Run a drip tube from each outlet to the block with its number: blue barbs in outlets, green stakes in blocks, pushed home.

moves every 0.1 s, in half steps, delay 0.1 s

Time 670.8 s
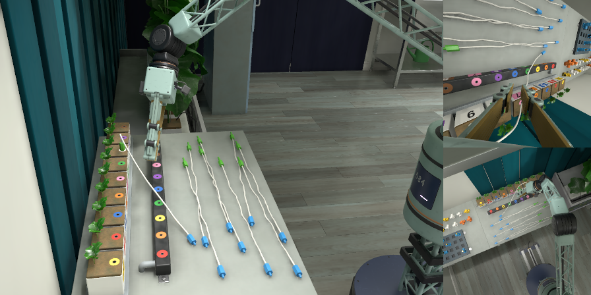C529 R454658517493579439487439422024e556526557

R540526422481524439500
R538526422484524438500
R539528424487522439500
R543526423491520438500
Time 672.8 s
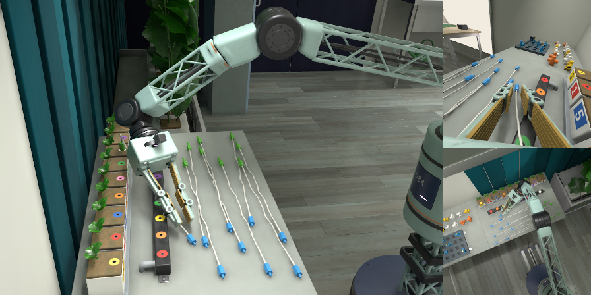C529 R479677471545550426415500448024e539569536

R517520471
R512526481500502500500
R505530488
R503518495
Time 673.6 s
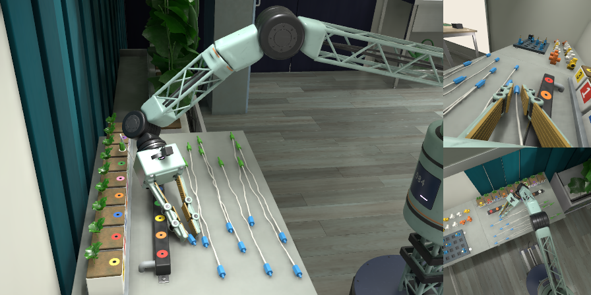C529 R482683466544550425413500450024e539569533

R500500500
hold
hold
hold
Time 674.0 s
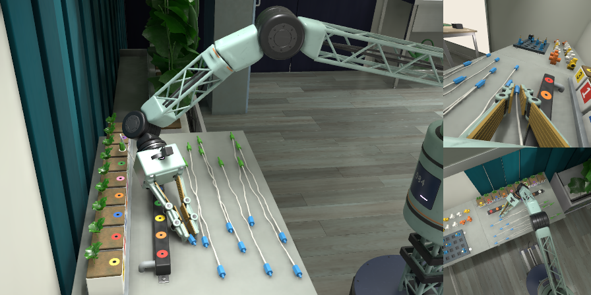C529 R482683466544550425413500450015e539569533

hold
hold
R500484506505498503500
R497470519510494508500
R488458550525484516500
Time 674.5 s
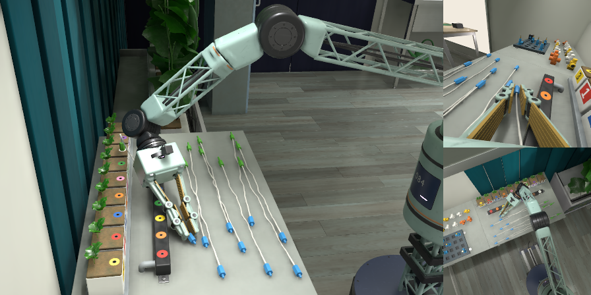C529 R482680467543552427414499449015e540565533

R481462581539474525500
R476466603546466534500
R473474608547462538500
R472478612545460538500
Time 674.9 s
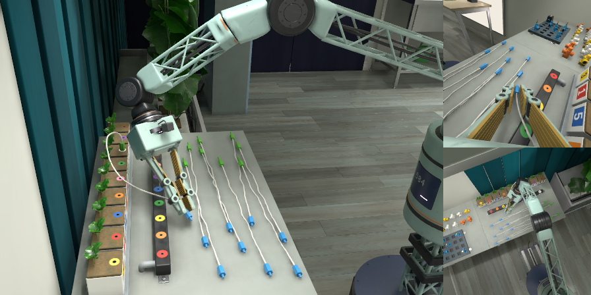C529 R478674484542574448424498435015e544553533

R472478612541458539500
R472478612535454541500
R472478612531452542500
R472478610527452543500
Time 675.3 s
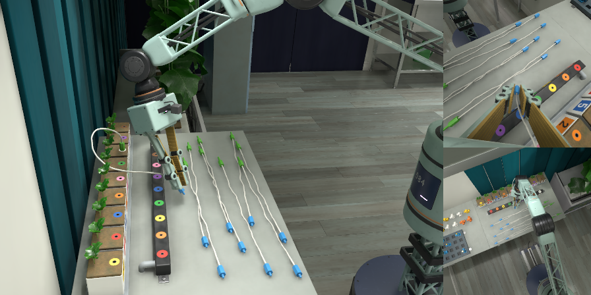C529 R472669510527595482451497413015e552532531

R472478610523450544500
R472478610519448543500
R473480608514446540500
R473480606508446539500
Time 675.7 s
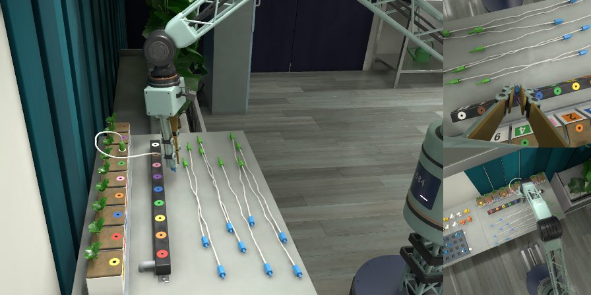C529 R466664532502600498487498401015e563514537

R474482601503446536500
R479486590499450529500
R482490577498456523500
R483494570497460521500
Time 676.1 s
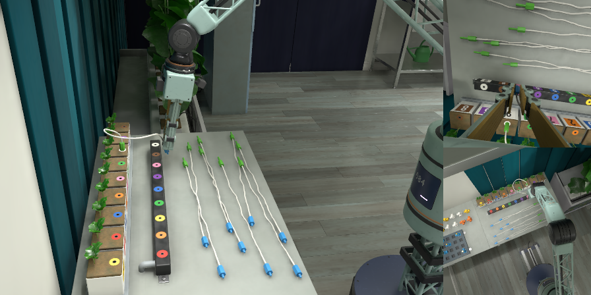C529 R462662551481598494524499403015e569505549

R484492566494462518500
R485494562494464516500
R484500560493464514500
R482504558491462515500
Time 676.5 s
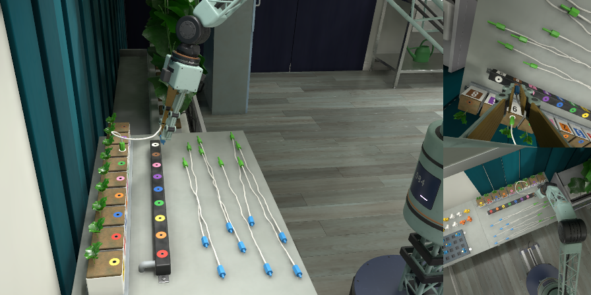C529 R458660564473595485549500413015e571505562

R480506559489460513500
R477510557489460513500
R473522548492468510500
R472530536494476508500
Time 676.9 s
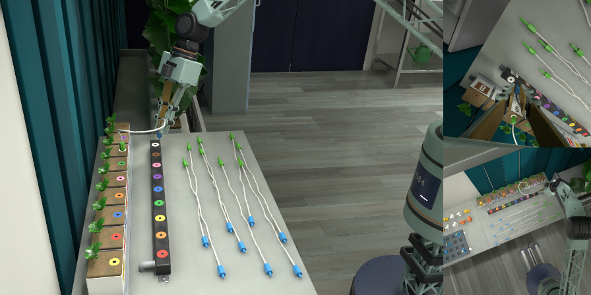C529 R455662575472592472569499428015e569510573

R480526517
R489514505499496502500
hold
hold
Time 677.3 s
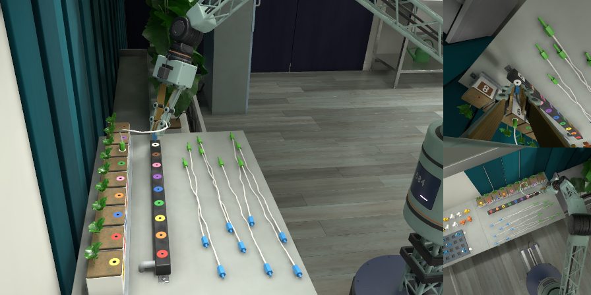C529 R451666578472590468575499434015e565519579

hold
hold
R500510502
R500518502
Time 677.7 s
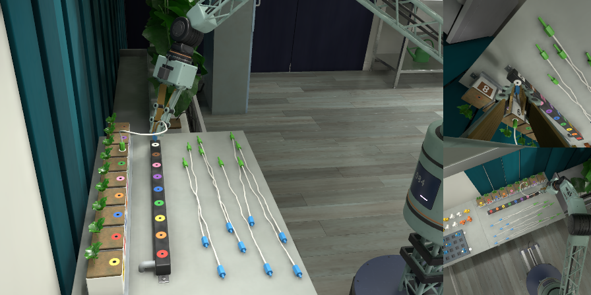C529 R451667578472591468575500434015e565519579

R500522500
R500518500
R500522500
R500528502502500500500
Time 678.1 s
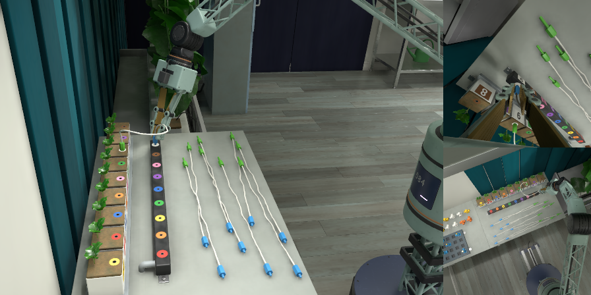C529 R451670578472590467575499434015e564521580

R500534500504500499500
R500538500505502497500
R500540500507502494500
R500536502
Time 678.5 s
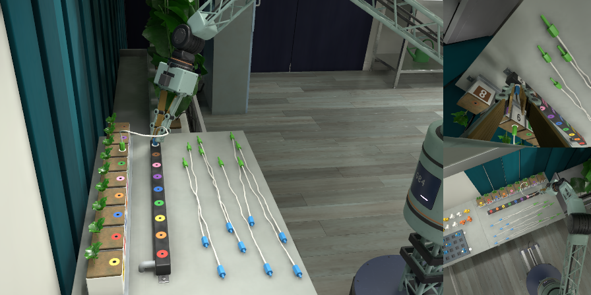C529 R451672578471590468575500434015e563522580

hold
R500534500
R500524500503500497500
R500512502501500498500
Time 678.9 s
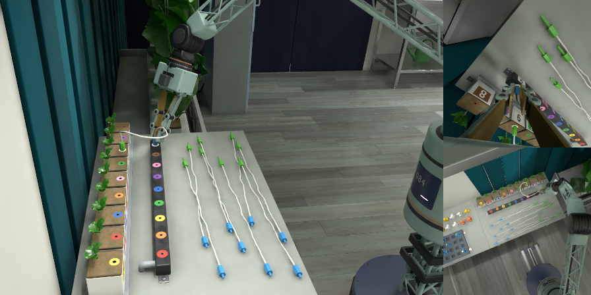C529 R451672578471590468575500434015e563522580

R500506502
R500500502500500500500
hold
hold
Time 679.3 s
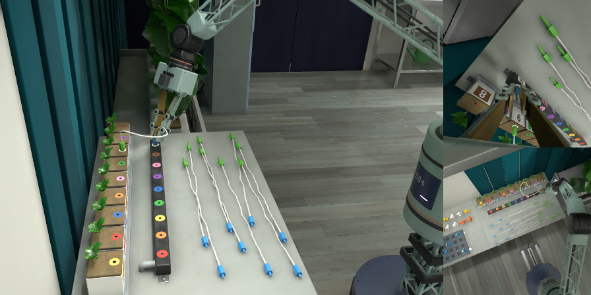C529 R451672578471590468575500434015e563522580

R500500502501500498510
R500500502502500500509
hold
R500500502500500500500
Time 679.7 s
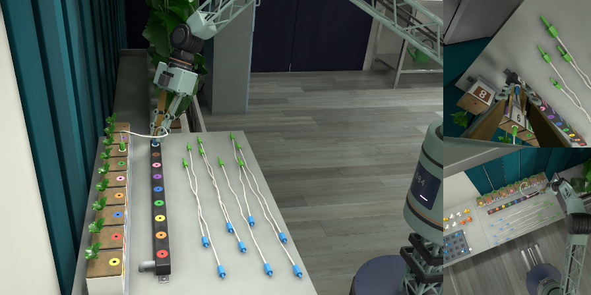C529 R451672578472590468575500434025e563522580

R500496502
R505488505
R517476508500502498500
R543462506495512495500
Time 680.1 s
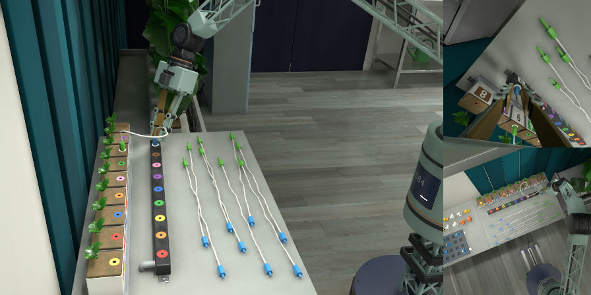C529 R452670579472590468575500433024e565519580

R569454495487522489500
R582462465479532481500
R582480432470540470500
R572498408466544465500
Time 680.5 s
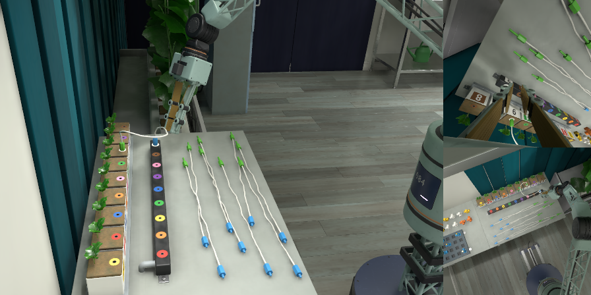C529 R468663573474589462556482419024e573508579

R559502399466544463500
R549506391467542461500
R542506388467542459500
R539506383467542459500
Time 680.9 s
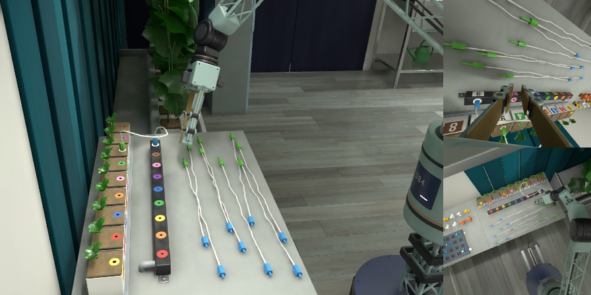C529 R479663551481585450520453414024e573505573

R534508382468540456500
R531510379470538454500
R528510380472536453500
R527510378471536452500
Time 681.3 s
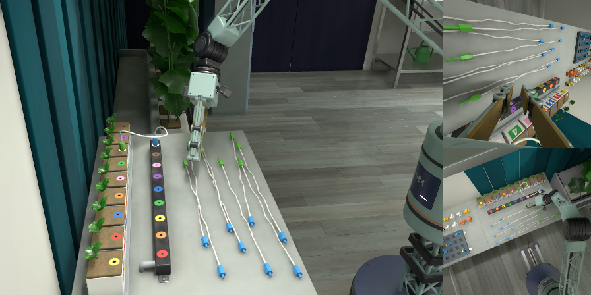C529 R485665527490578438478438425024e569508565

R527512378473536449500
R525512376475534449500
R525512376477532448500
R522510375480532445500
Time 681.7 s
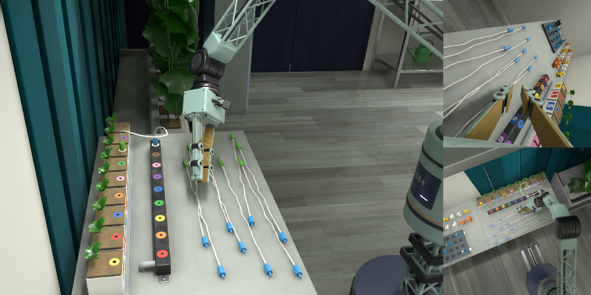C529 R490667502499569428439443445024e563515555

R522512375482530443500
R522514375483528442500
R522516375483526442500
R522518373485524440500
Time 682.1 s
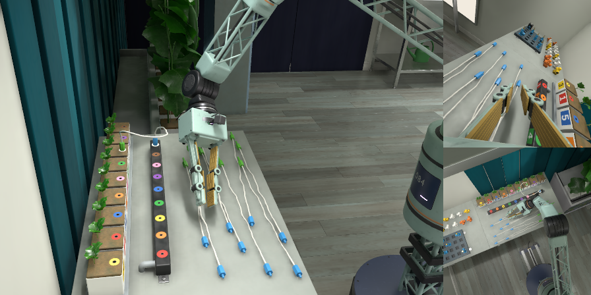C529 R494669479509561421413466464024e558521546

R519524380488522443500
R518530407491514457500
R514532439494508475500
R507524469495504489500
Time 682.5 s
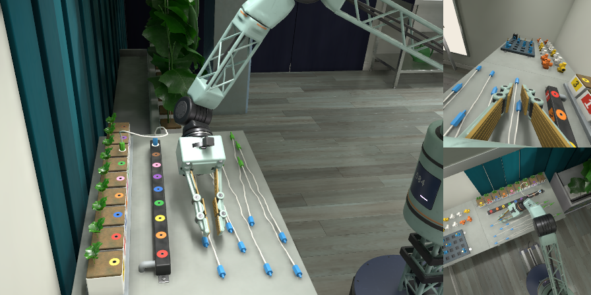C529 R498674458519552417403497476024e552533533

R504514484
R501504496498500500500
hold
R500502500500500500500
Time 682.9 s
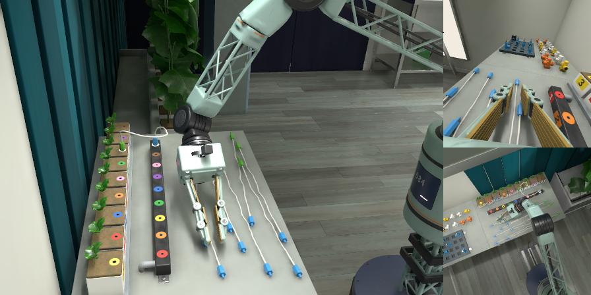C529 R499677455520550416403500477024e550537530

R500500500
R500500494
R507500469
R514504443500502500500
R519514429
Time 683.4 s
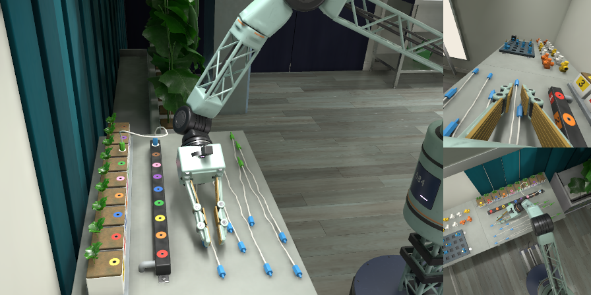C529 R499676453520550416403500477024e550537529

R517522436
R510528458
R503528481
R499518496
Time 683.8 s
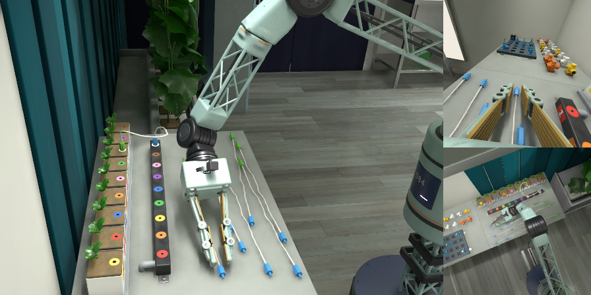C529 R503681439519550416402500478024e550540519

hold
hold
R500500500500502500476
hold
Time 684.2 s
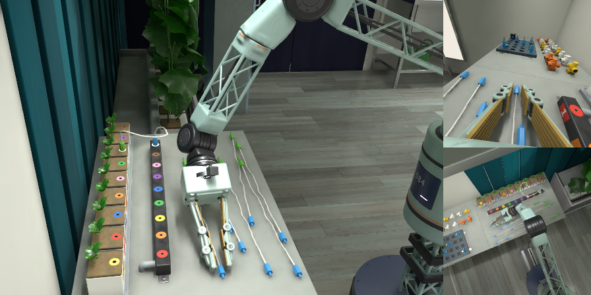C529 R502683439519550415402500478024e549541520

R500500500500500500500
R500500500
hold
hold
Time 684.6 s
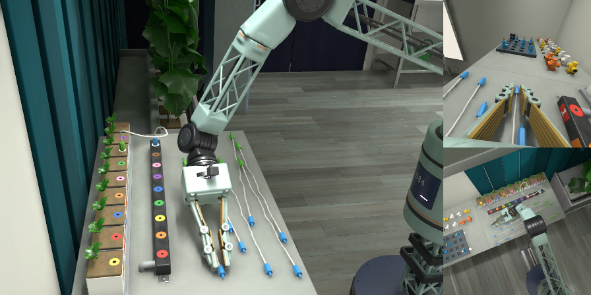C529 R502683439519550415402500478015e549541520

hold
hold
R500486500504498501500
R498472500511494503500
R494464500529486507500
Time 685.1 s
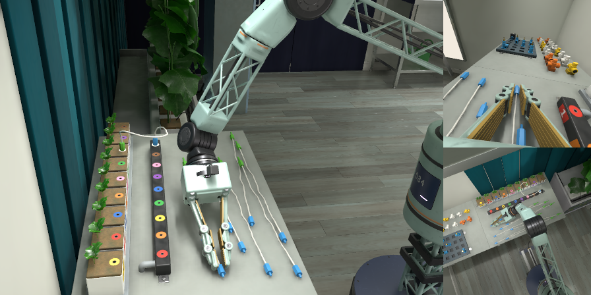C529 R502680439519552417403500477015e551538519

R485464500544478512500
R477466500554472517500
R469468500557470523500
R465470499556470527500
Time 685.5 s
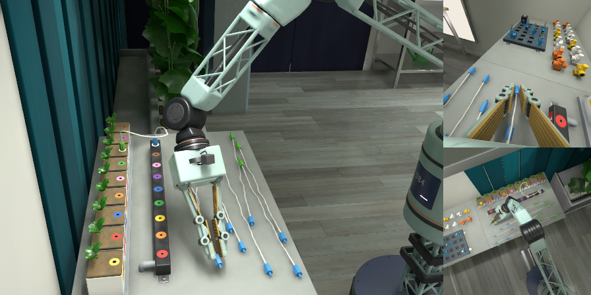C529 R498673439526578442408500460015e559525508

R461470500557472531500
R461470500554472534500
R460470498552472536500
R459470500551470541500
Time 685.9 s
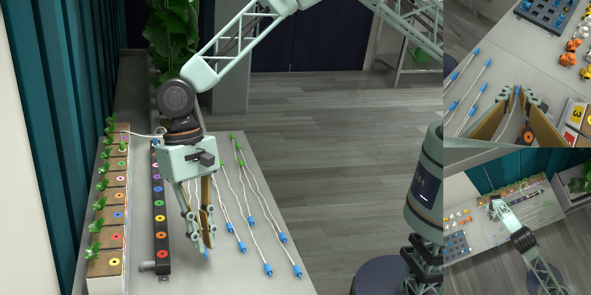C529 R490667440515596478419500442015e569518492

R458472498550470543500
R458474498546472544500
R458482498542474545500
R462492497537476542500
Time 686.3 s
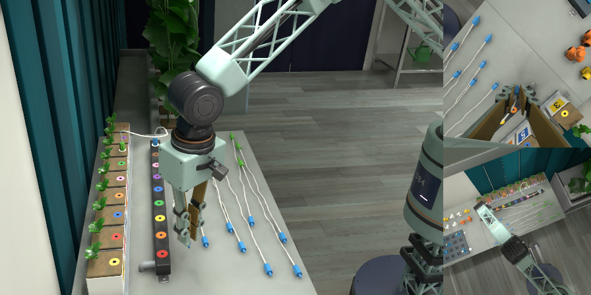C529 R482662440489599509433499426015e579513478

R464502497533476539500
R466512496528478538500
R468522496522482532500
R474526494517488525500
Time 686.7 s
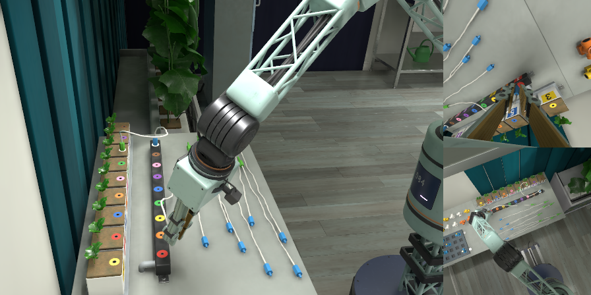C529 R475664439463590523445499417015e584514468

R481524497510492514500
R491514498
hold
hold
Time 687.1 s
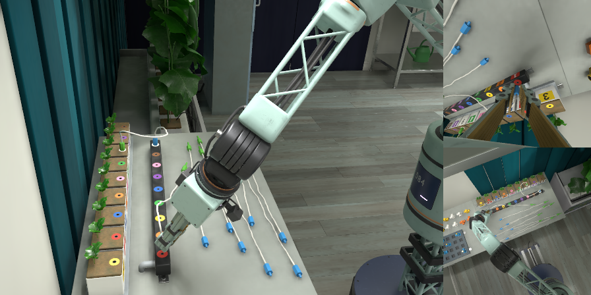C529 R472667438457586526448499415015e583516465

hold
hold
hold
R500508500
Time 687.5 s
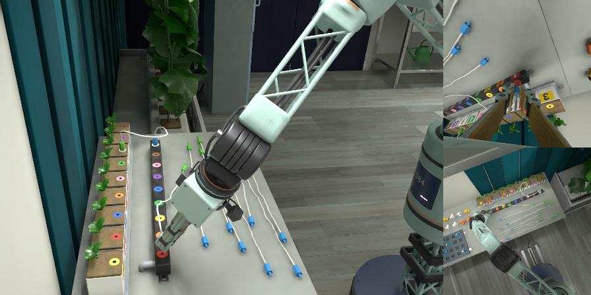C529 R472667438457586526448499415015e583516465

R500518500
R498522500499500502500
R500518500
R502520500500500498500
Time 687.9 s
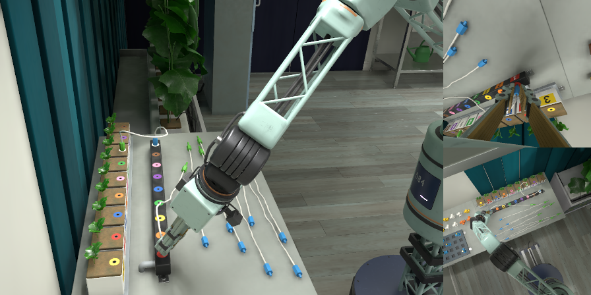C529 R472670439456586525448498415015e582518465

R501530498
R501536498500500494500
R502538500498500492500
R500540500
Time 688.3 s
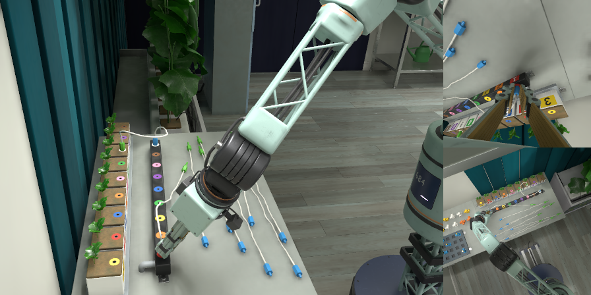C529 R472673438457586527447500415015e582520464

R500536502494500493500
hold
hold
R500524500499500494500
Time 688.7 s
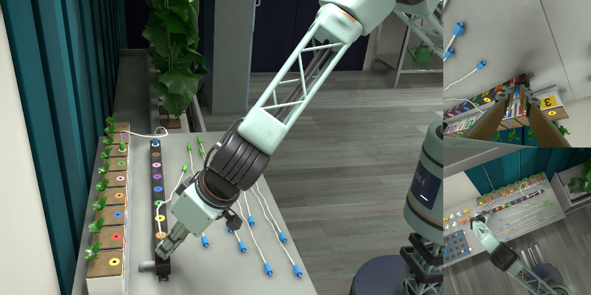C529 R472673438457586526447499415015e581520464

R500514500500500498500
R500506500
R500502500502498500500
R500500500
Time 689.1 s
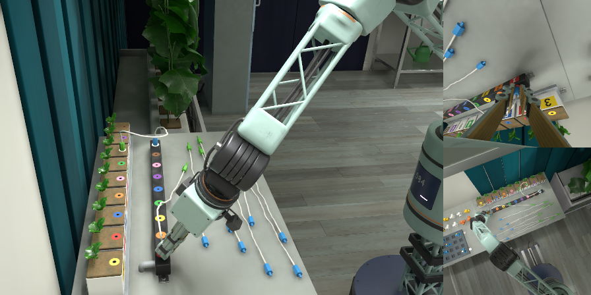C529 R472673438457586526447500415015e582520464

hold
R500500500500500498500
hold
hold
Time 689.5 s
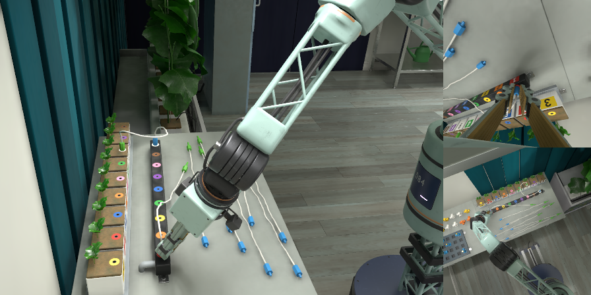C529 R472673438457586526448500415015e581520464

hold
R500500500500500500510
R500500500500500500509
hold
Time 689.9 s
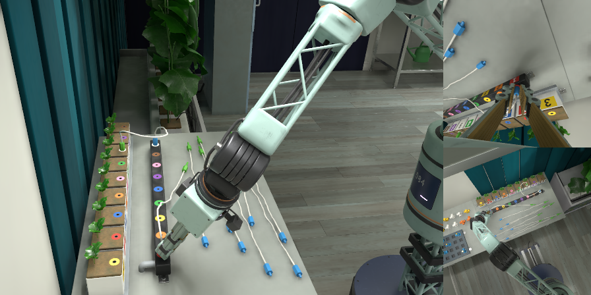C529 R472673438457586526448500415018e582520464

hold
R502500500
R507490496
R519480493500498498500
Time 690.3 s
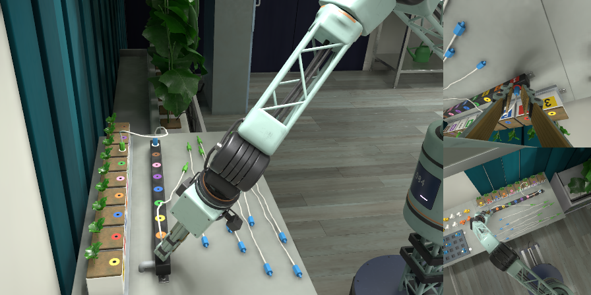C529 R472673438457586527448500415024e582520464

R536464497496490493500
R549458504492480485500
R547464521490474478500
R535482532489470474500
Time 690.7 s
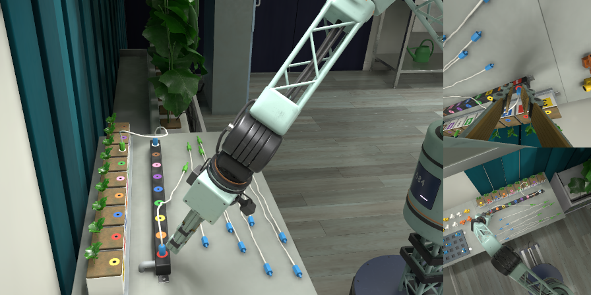C529 R481665439461590518459500409024e587508470

R527492541489470474500
R519494545491472473500
R514498546493472473500
R508504549495470472500
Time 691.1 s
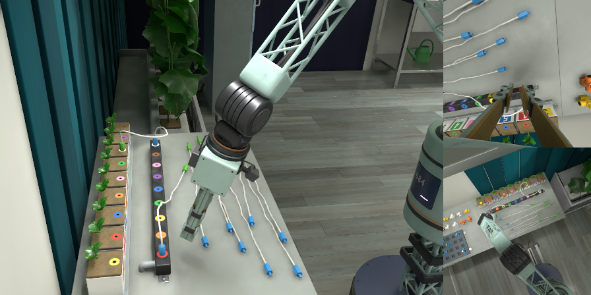C529 R486663447474596506479501402024e585502482

R507504554495468472500
R504504559496466468500
R501506562498464466500
R499508570501458463500
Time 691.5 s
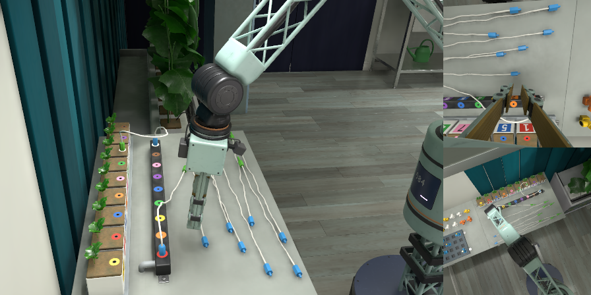C529 R487664459493600500504500400024e578505493

R497508579504452460500
R495510586510450458500
R493512586515450459500
R491510587519450460500
